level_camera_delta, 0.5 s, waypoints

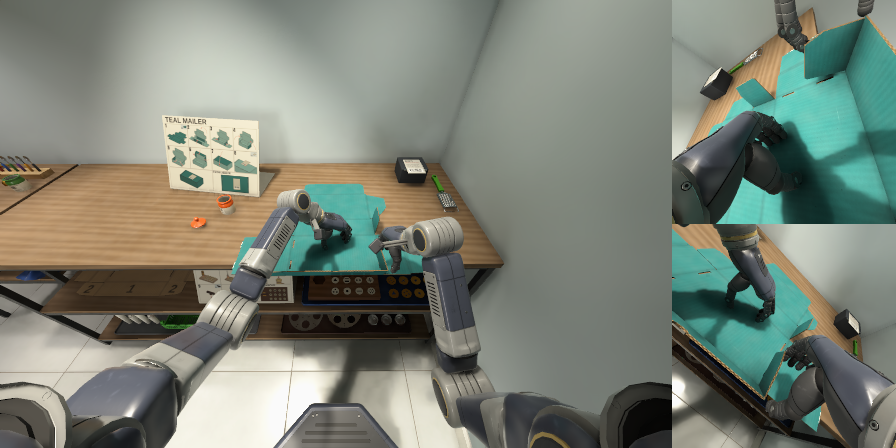R 147 512 385, 0 100 0, -18 0 98, 64, tips 15 6 124, 21 86 125, 4 83 125, -12 85 122, -27 86 109. L -1 579 494, 0 100 1, -90 0 -43, 58, tips 17 -11 124, 21 -83 125, 3 -83 125, -12 -85 122, -27 -87 109. Base. Head 0 45. Camera 596, 0 70 71, 100 0 0

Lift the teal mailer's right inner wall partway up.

R534504494503497501497t500504500i500499500m500500500r500500500l500501500 L497516498499500500501t499501500i501500501m500499501r500500500l500500500 B500500500
